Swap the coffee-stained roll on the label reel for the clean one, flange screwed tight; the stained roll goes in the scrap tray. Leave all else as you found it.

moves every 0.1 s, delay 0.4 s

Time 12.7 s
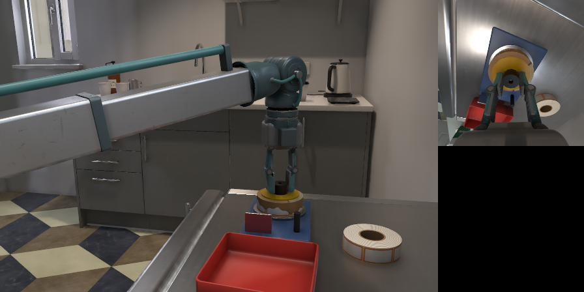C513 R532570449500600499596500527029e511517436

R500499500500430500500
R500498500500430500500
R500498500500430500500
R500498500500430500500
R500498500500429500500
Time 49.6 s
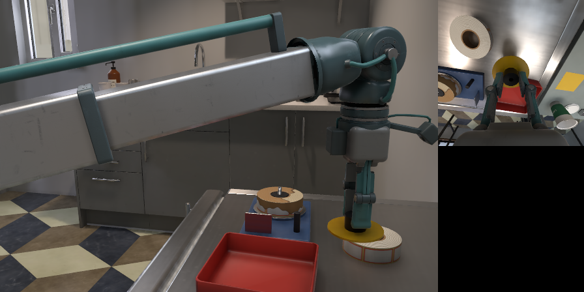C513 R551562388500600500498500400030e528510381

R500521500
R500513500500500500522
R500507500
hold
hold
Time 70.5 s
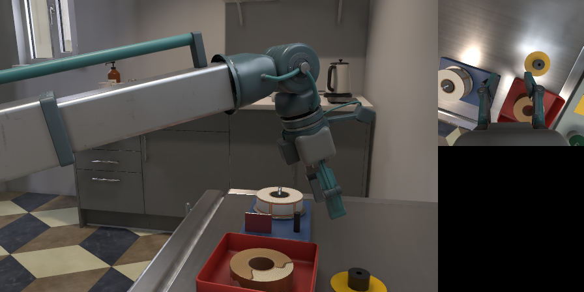C513 R545562401530595508511505401052e503514390

R502531493498505511500
R500523498499504507500
R500512499
R500505500
hold
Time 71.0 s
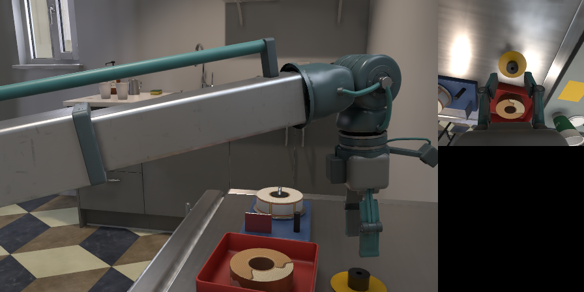C513 R552571386505600501498501400052e525517378

hold
hold
R500505500
R500510500
R500517500
R500520500
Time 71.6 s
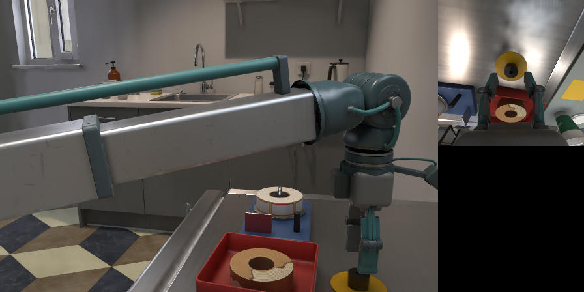C513 R552575386500600500495500400052e528522378

R500519499
R500516499
R500510499
R500505500
hold
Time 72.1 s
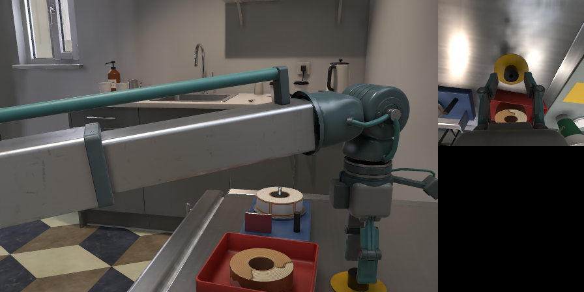C513 R552580386500600500495500400052e528526378

R500500500500500501460
R500500500500500501460
R500500500500500500460
R500500500500500500460
R500500500500500500466
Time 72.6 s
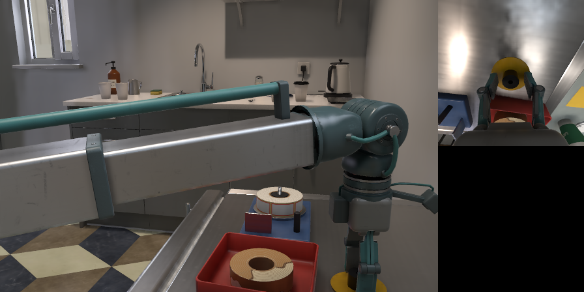C513 R552584385501600500495500400052e528530378

hold
hold
hold
hold
hold
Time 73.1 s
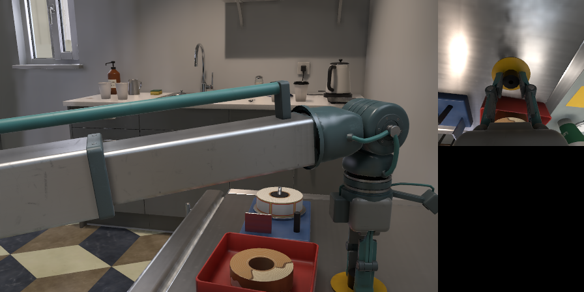C513 R552584385500600500495500400030e528530378

R500495500
R500488500
R500475500
R500464500
R500454501
R499450503
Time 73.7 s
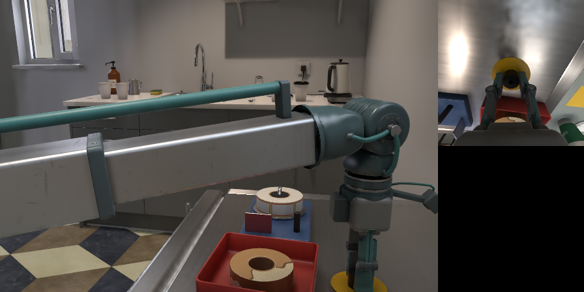C513 R552584385500600500495500400030e528530378

R496454512499498500500
R492462524499496500500
R489476537500493500500
R486488546500491500500
R484497550500490500500
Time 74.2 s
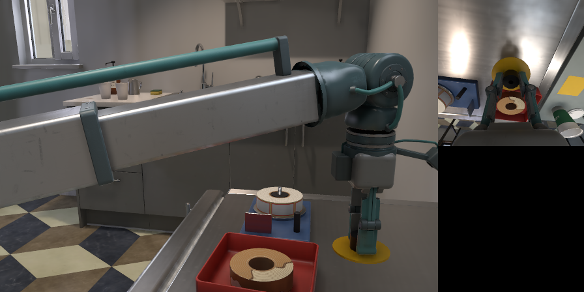C513 R552567386500600500495500400030e529516378

R484499552500490500500
R484500552500490500500
R484500552501491500500
R484500552501491500500
R483500552501490500500
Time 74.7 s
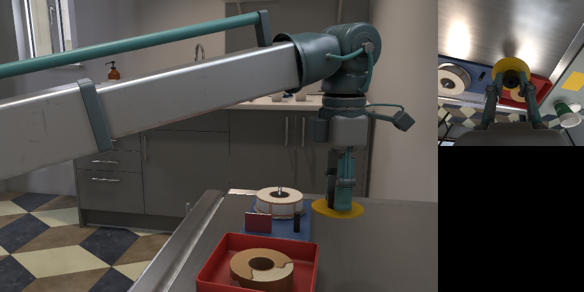C513 R546559403500600499507499400030e524507392

R483500552500490500500
R484500551500490500500
R484500552500490500500
R484501550500491500500
R487508542500493500500
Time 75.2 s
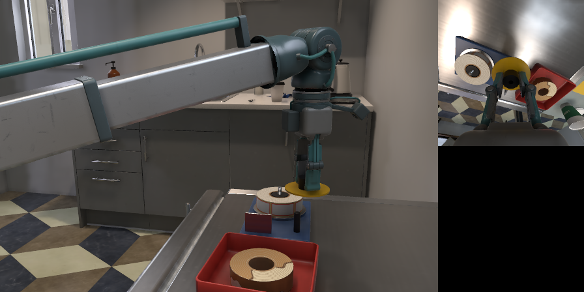C513 R539559425500600500521500402030e518507412

R490514531501495500500
R495518517501497501500
R497516507
R499510501500499500500
R500505500
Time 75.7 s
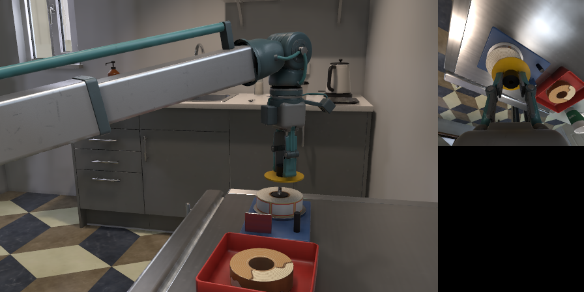C513 R533560446500600499534499406030e512507432

hold
hold
hold
hold
R500501499
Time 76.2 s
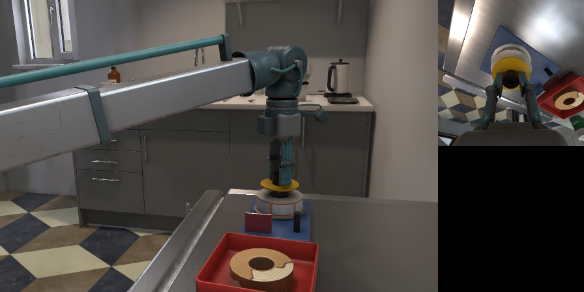C513 R532565449500600500536500407030e511513435

R500503499
R500505500
R500506500
R500507500
R500507500
R500506500
R500505500
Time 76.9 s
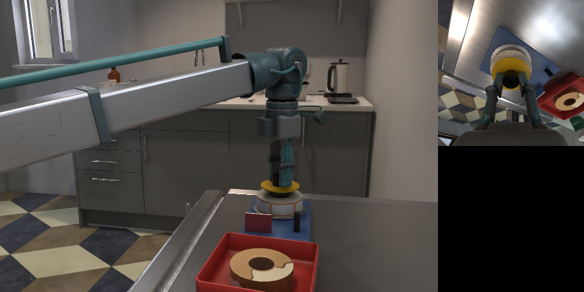C513 R532566449500600500536500407030e511513435

R500503500
hold
hold
R500501500500523500500
R500501500500547500500
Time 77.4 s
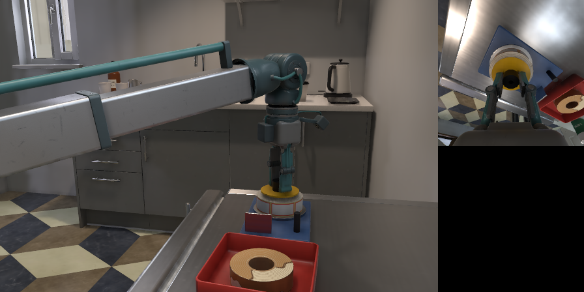C513 R532569449500600500536500407030e511516435

R500501500500564500500
R500501500500569500500
R500501500500570501500
R500501500500570501500
R500501500500570501500
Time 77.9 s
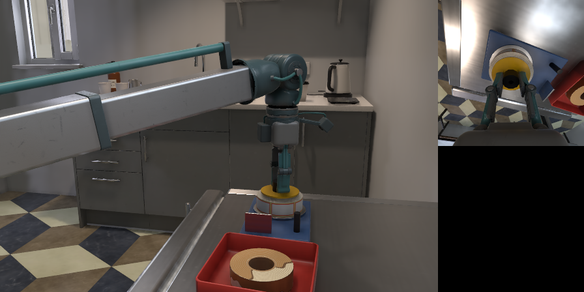C513 R532569449500600500505500400030e511516435

R500501500500570500500
R500501500500571500500
R500501500500571501500
R500501500500571501500
R500501500500570501500
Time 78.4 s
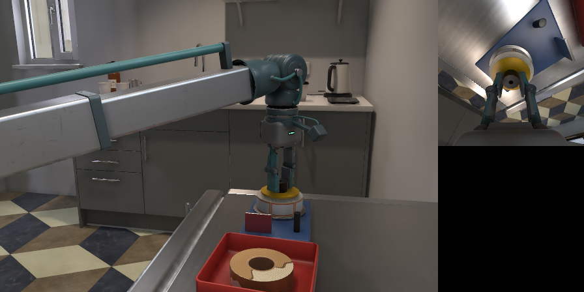C513 R532569449500600500417500445030e511516435

R500501500500570501500
R500501500500570501500
R500501500500571501500
R500501500500571501500
R500501500500571501500
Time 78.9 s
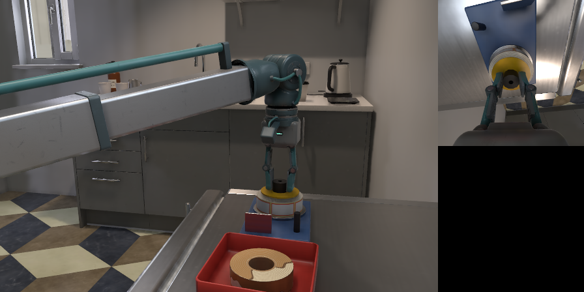C513 R532569449501600500411500545030e511516435

R500501500500570501500
R500501500500570501500
R500501500500570500500
R500501500500571500500
R500501500500571500500
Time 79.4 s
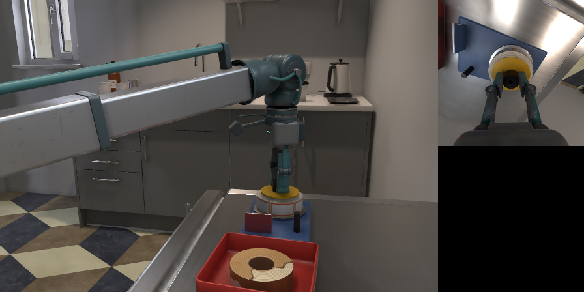C513 R532569449500600500494500600030e511516436

R500501500500571500500
R500500500500570500500
R500500500500570500500
R500500499500570500500
R500500499500570500500
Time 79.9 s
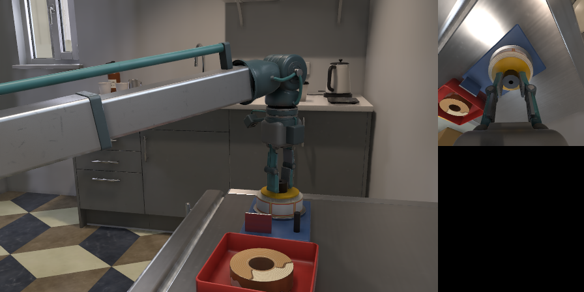C513 R532569449500600500583500555030e511516436

R500500500500567500500
R500500500500548500500
hold
hold
hold
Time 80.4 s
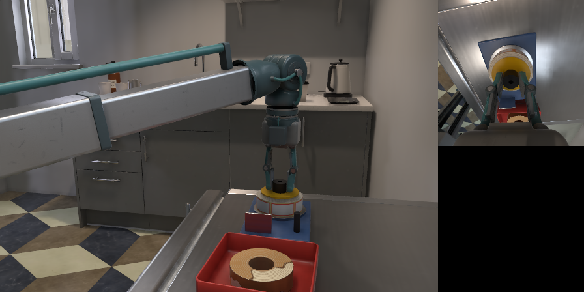C513 R532569449500600500590500456030e511516435

hold
R500500500500500500512
hold
hold
hold
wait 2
